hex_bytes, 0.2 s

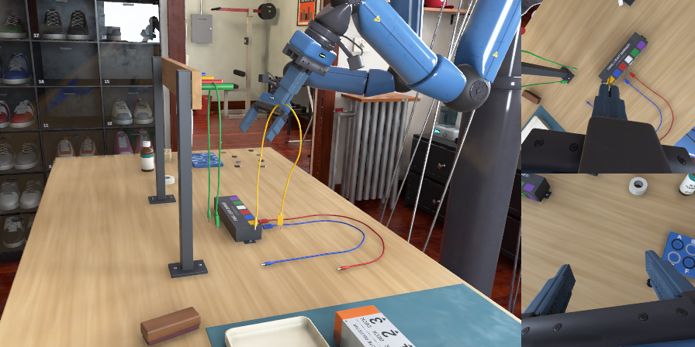R -4 277 1334, -50 75 -44, -74 -11 66, 94. L 47 116 909, -50 86 9, 61 28 74, 1. Base. Camera 407, 1 29 96, 100 -3 0

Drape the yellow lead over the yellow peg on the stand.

800800800800800800000A0A73C7967F4802965FFF800800800
